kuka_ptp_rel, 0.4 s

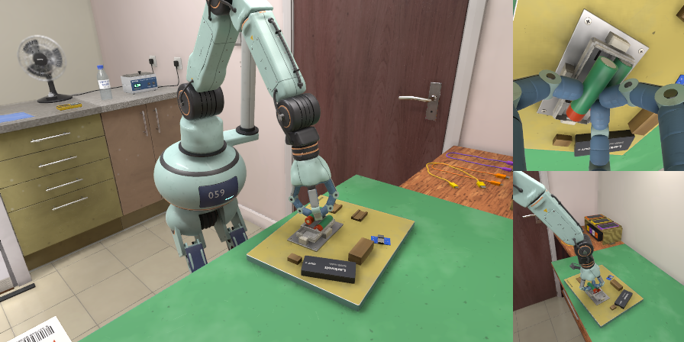R joints -4 24 110 7 24 -23, 496 50 53, 22 8 -97, 91 33 23, 12, tips 0 -24 133, 7 6 133, -7 6 133. Torso joints 263. Camera 1038 -436 487, -79 47 -40, 53 85 -5

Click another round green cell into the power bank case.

PTP_REL {A1 -0.36, A2 0.43, A3 0.25, A4 -1.07, A5 -0.57, A6 0.66}
GRIP(0.0)
